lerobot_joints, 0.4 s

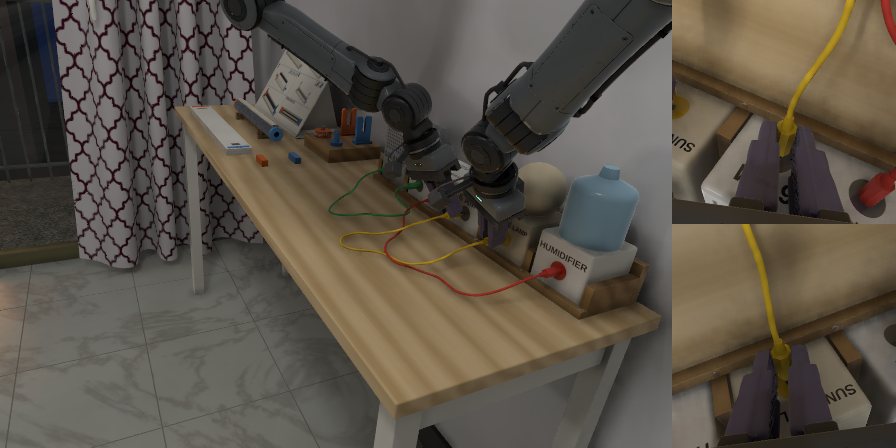R joints 38 36 -100 86 -5 -36 110, 405 -119 58, 42 22 -88, 2 97 25, 13. L joints 11 17 -61 78 -5 -41 72, 406 -2 58, 41 -29 -86, 2 95 -31, 14. Torso joints 652. Base. Camera -188 -661 415, 43 80 -43, 89 -44 7
{"right_j1.pos": 38.3, "right_j2.pos": 35.5, "right_j3.pos": -100.3, "right_j4.pos": 86.0, "right_j5.pos": -5.4, "right_j6.pos": -36.4, "right_j7.pos": 110.3, "right_grip.pos": 14, "left_j1.pos": 11.5, "left_j2.pos": 17.0, "left_j3.pos": -60.6, "left_j4.pos": 77.9, "left_j5.pos": -5.1, "left_j6.pos": -41.4, "left_j7.pos": 72.0, "left_grip.pos": 14, "t1.pos": 652.2, "forward.pos": 0.0, "left.pos": 0.0, "turn_left.pos": 0.0}

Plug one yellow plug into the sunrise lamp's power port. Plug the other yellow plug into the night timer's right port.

{"right_j1.pos": 39.3, "right_j2.pos": 34.5, "right_j3.pos": -98.3, "right_j4.pos": 83.6, "right_j5.pos": -8.2, "right_j6.pos": -34.7, "right_j7.pos": 110.9, "right_grip.pos": 0, "left_j1.pos": 13.4, "left_j2.pos": 15.4, "left_j3.pos": -58.7, "left_j4.pos": 75.1, "left_j5.pos": -7.5, "left_j6.pos": -40.8, "left_j7.pos": 72.1, "left_grip.pos": 0, "t1.pos": 652.2, "forward.pos": 0.0, "left.pos": 0.0, "turn_left.pos": 0.0}
